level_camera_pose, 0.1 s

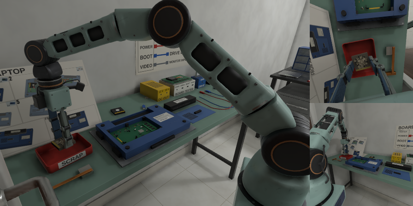R -298 374 524, 0 100 0, 77 0 -63, 55. Base. Camera 440, 1 42 91, 100 -3 0
R426594381500600500577500437055 B500500500

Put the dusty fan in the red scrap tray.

R425594381500600500577500436045
